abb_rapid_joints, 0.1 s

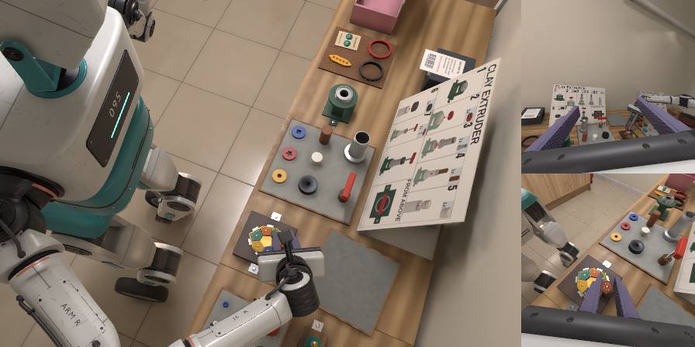R joints 81 40 -95 81 -58 65 -76, 486 -90 65, -17 59 -79, 96 28 0, 26. L joints -16 31 91 143 -52 86 5, 266 321 391, 81 -58 -7, -53 -78 33, 128. Torso joints 345. Base. Camera 481 -360 1011, -7 40 -91, 98 19 1
T_ROB_R: MoveAbsJ [81.3,39.9,-94.9,81.1,-57.6,65.1,-76.3], vmax, fine, tool0;
T_ROB_R: g_MoveTo 25.7;
T_ROB_L: MoveAbsJ [-15.5,31.2,91.1,142.6,-52.5,85.6,5.5], vmax, fine, tool0;
T_ROB_L: g_MoveTo 128.0;
Set_torso [344.7];
Set_base [0.0,0.0,0.0];

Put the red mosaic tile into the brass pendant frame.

T_ROB_R: MoveAbsJ [80.6,37.8,-94.0,79.0,-57.0,71.2,-83.7], vmax, fine, tool0;
T_ROB_R: g_MoveTo 17.8;
